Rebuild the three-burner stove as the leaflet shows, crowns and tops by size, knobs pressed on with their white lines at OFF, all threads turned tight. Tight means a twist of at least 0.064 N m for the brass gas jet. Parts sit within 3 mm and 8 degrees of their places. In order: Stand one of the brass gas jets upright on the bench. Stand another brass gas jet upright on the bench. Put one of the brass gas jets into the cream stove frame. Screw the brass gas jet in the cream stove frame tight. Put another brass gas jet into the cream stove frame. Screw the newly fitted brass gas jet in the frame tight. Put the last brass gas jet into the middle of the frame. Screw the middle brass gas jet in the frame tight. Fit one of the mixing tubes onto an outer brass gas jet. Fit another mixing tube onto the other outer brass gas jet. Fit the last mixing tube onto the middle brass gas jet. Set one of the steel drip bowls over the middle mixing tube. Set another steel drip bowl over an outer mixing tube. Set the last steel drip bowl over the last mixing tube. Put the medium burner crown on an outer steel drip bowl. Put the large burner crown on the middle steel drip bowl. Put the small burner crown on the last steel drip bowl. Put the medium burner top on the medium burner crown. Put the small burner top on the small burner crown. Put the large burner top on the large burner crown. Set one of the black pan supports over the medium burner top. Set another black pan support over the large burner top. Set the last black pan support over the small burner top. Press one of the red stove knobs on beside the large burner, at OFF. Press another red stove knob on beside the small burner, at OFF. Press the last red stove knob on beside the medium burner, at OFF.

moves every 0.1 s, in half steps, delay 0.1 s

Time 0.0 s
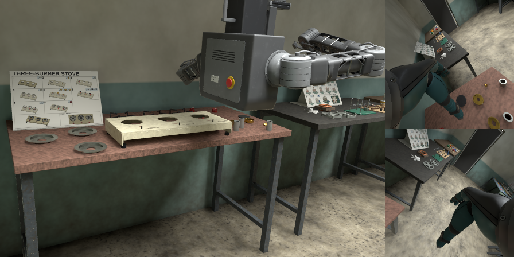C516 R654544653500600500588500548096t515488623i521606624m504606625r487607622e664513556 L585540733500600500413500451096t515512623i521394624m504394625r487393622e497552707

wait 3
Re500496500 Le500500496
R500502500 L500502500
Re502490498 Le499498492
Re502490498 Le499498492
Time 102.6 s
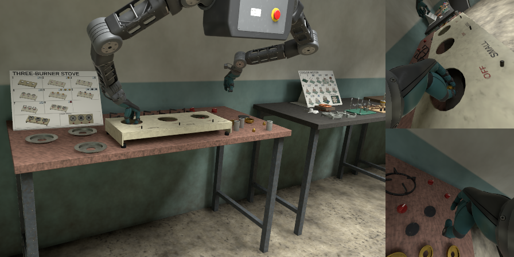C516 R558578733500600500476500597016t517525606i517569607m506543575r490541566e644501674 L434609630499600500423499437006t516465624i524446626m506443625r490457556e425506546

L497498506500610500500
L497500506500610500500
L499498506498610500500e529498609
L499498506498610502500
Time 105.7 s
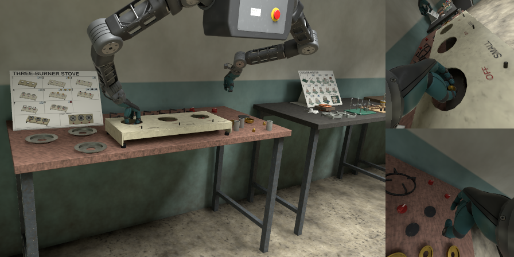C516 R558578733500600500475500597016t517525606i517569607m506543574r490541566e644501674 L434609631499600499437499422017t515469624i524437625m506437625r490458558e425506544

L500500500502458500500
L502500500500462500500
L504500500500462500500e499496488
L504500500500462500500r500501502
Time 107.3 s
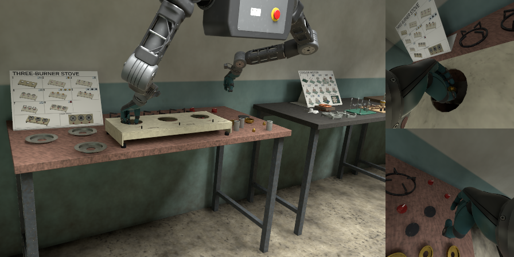C516 R558578733500600500476500597016t517525606i517569607m506543575r490541566e644501674 L433609630500600501591500458019t515470624i524436625m506437625r490460565e460535532

L500500504498394500500
L504500504498416500500e550518583
L504498502498444500500t501499500e517504556
L502498498498472500500
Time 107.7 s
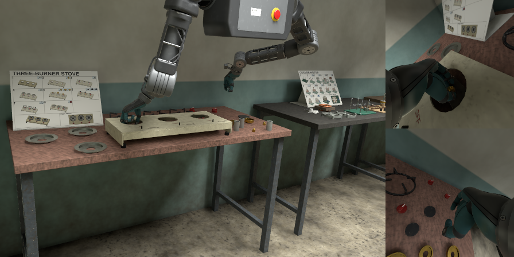C516 R558578734500600500476500597016t517525606i517569607m506543575r490541566e644501674 L434609631500600501596500526019t515470624i524436625m506437625r490460566e475542548

hold
hold
Lt500495500i499504500m500505500
hold
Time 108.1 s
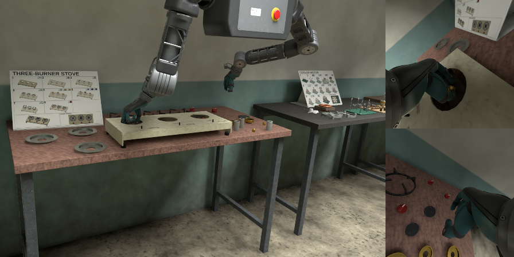C516 R558578733500600500476500597016t517525606i517569607m506543575r490541566e644501674 L434609630500600500592500538019t515470624i524436625m506437625r490460566e475541552

Li500504500
Lt500501500i500504500m500505500
Li500504500m499500500
Li500504500
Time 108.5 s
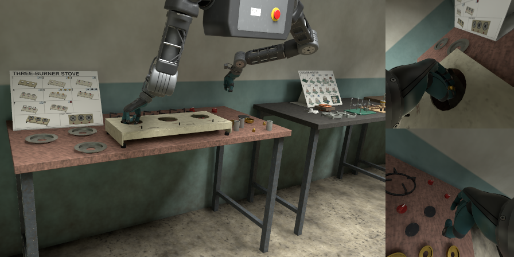C516 R558578733500600500476500597016t517525606i517569607m506543575r490541566e644501674 L434608630500600500592500538012t515467625i524441625m506441625r490460566e475541552

Li500504500m500499499
Li500505500
Lt500495499i499501499m501502499
Lt501490497i499503498m500504498r500500498
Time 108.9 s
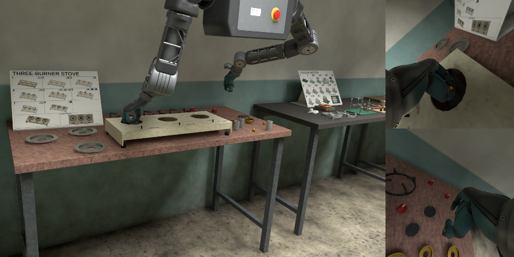C516 R558578733500600500476500597016t517525606i517569607m506543575r490541566e644501674 L434608630500600500592500538011t515469625i524445626m506441625r490460566e475541552

L502502500500502500500t501489497i499503498m500505499r500500497
L500500500500516500500i499505498m499505498
L500500500500534500500t500489497i499506498m499506498r500500497
L498500500500566500500t500487496i498507497m499507497r500500497e457488439
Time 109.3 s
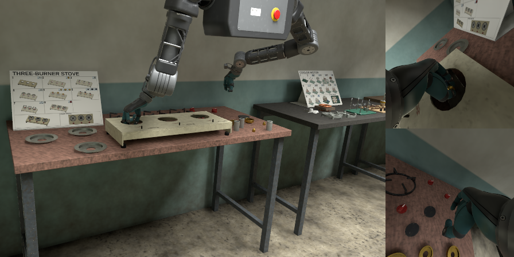C516 R558578734500600500476500597016t517525606i517569607m506543575r490541566e644501674 L434609630500600500594500535008t516466624i524445625m506442625r490460563e475541551

L500500500500592502500
L500500498500608502500r500499497
L500500498500610500500t500484495i499506498m500507497e412448418
L500500498500610500500t501482494i499508498m500508497r500499497
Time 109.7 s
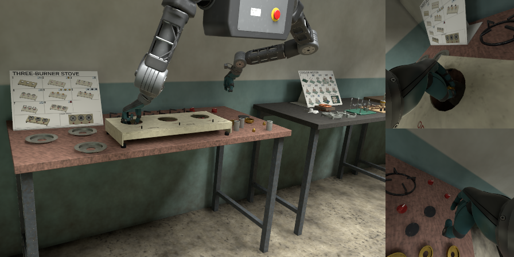C516 R558578733500600500475500597016t517525606i517569607m506543575r490541566e644501674 L434609631499600500598501479007t516466624i523446624m505443624r490460560e464537537

L498500498500606500500t501480493i499509497m500509496
L498500498500584500500r500499498
L496500500500564498500t500481493
L498502502500568498500r500499499
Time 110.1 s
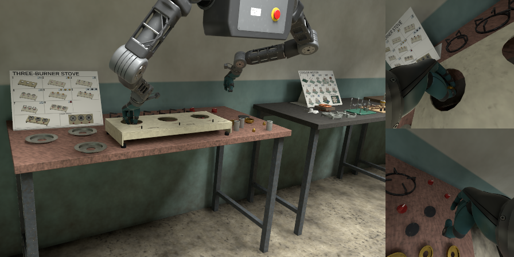C516 R558578733500600500476500597016t517525606i517569607m506543575r490541566e644501674 L434609631498600500562501421006t516465624i524446625m506443625r490458557e448526527

L498502502500584498500e412426522
L496500500500578500500
L496500500500558500500i498506497r500499500
L496500502500544498500
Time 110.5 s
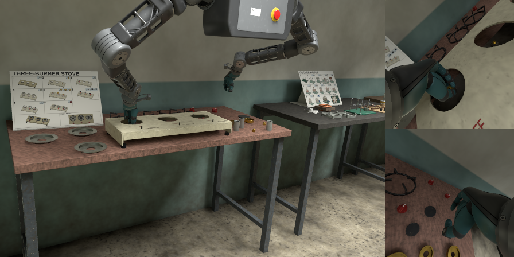C516 R558578733500600500476500597016t517525606i517569607m506543575r490541566e644501674 L434609631499600500516500401005t516465624i524447624m506443624r490457556e433514530

L496500502500540498500
L496500502500540500500
L496502500500538500500
L494500501500536500500
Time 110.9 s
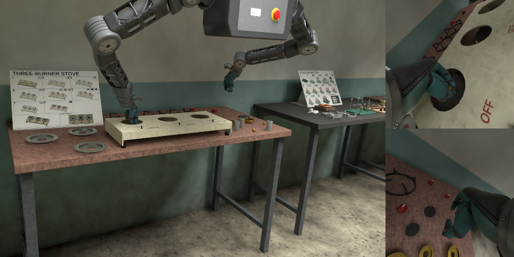C516 R558578733500600500476500597016t517525606i517569607m506543575r490541566e644501674 L434609630499600500483500401005t516465624i524447624m506443625r490457556e423502539

L494500503500532500500e489484529
L494500503500532500500t498481492m500510495
L496500504500534500500e514526496
L496500504500534500500
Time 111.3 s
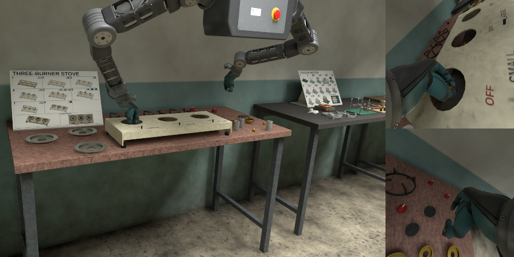C516 R558578733500600500476500597016t517525606i517569607m506543574r490541566e644501674 L434609630499600500464500407005t517464624i524446624m506443625r490457556e422500543

L496500504500534500500e516530500
L496500504500534500500
L497500506500538500500
L497498506500532500500t498482493
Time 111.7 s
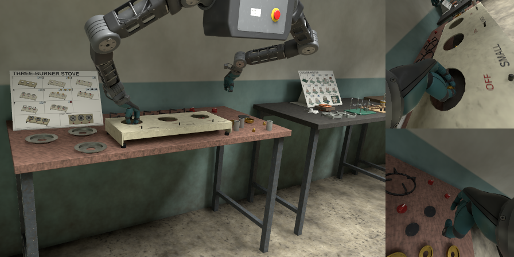C516 R558578733500600500476500597016t517525606i517569607m506543575r490541566e644501674 L434609630499600500441500419006t516465624i524446624m506442625r490457556e425506543

hold
hold
hold
L497500506500516500500
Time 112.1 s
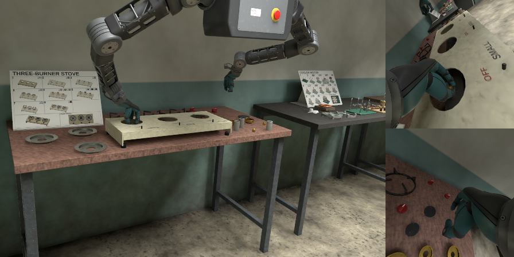C516 R558578733500600500476500597016t517525606i517569607m506543575r490541566e644501674 L434609630499600500432500426006t516465624i524446624m506443624r490457556e425506545

L497500506500530500500
L497498506500532500500
L499498506500526500500
L499500506502530500500
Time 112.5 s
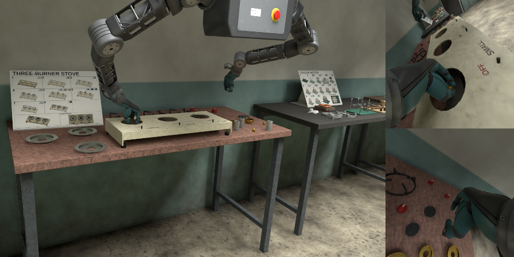C516 R558578733500600500476500597016t517525606i517569607m506543575r490541566e644501674 L434609630500600500421500439006t516465624i524446624m506442624r490457556e426508548

L499500506500534500500
L499498506500524500500
hold
hold
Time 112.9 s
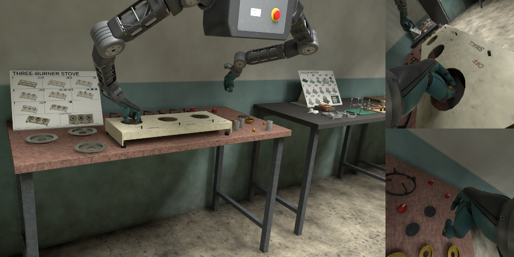C516 R558578733500600500476500597016t517525606i517569607m506543575r490541566e644501674 L434609630500600500411500453006t516465624i524446624m506443624r490457556e426509552

L499500506500516502500
L499500506500530502500t497482494i498506498m499511495
L499498506500532500500
L499498506500526500500
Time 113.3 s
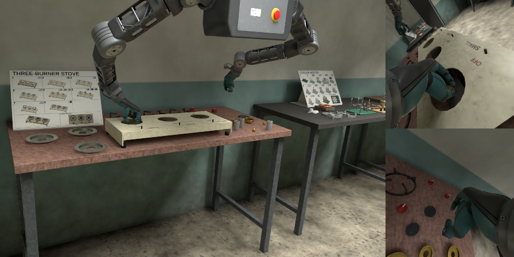C516 R558578733500600500476500597016t517525606i517569607m506543574r490541566e644501674 L434609630499600500407499463006t516465624i524446624m506442625r490457556e427509554

L499500506500530500500
L499500508500534500500
L499500508500524500500
hold
